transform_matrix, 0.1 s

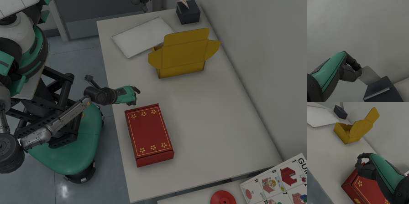R 496 -142 901, 11 8 -99, 78 61 14, 0, tips 32 78 95, 28 110 121, 5 40 64, -9 38 59, -22 37 55. L 688 545 952, 86 26 -45, -43 -14 -89, 0, tips 15 -41 123, 21 -51 126, 4 -53 125, -13 -48 120, -27 -49 109. Base. Camera 636 -741 1842, -3 54 -84, 100 5 0
right matrix: -0.611 0.784 0.113 0.496 0.792 0.606 0.078 -0.142 -0.007 0.137 -0.991 0.901; gripper: 0.000; thumb: 0.032 0.078 0.095; index: 0.028 0.110 0.121; middle: 0.005 0.040 0.064; ring: -0.009 0.038 0.059; little: -0.022 0.037 0.055
left matrix: 0.291 -0.428 0.856 0.688 -0.957 -0.139 0.256 0.545 0.009 -0.893 -0.450 0.952; gripper: 0.000; thumb: 0.015 -0.041 0.123; index: 0.021 -0.051 0.126; middle: 0.004 -0.053 0.125; ring: -0.013 -0.048 0.120; little: -0.027 -0.049 0.109
base: 0.000 0.000 0.000

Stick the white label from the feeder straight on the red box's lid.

right matrix: -0.611 0.784 0.113 0.496 0.792 0.606 0.079 -0.143 -0.006 0.138 -0.990 0.901; middle: 0.005 0.041 0.064; little: -0.021 0.037 0.054
left matrix: 0.291 -0.427 0.856 0.687 -0.957 -0.137 0.257 0.544 0.008 -0.894 -0.449 0.952; thumb: 0.017 -0.055 0.118; index: 0.020 -0.040 0.121; middle: 0.004 -0.049 0.123; ring: -0.013 -0.048 0.121; little: -0.027 -0.050 0.109
base: -0.003 -0.014 0.008
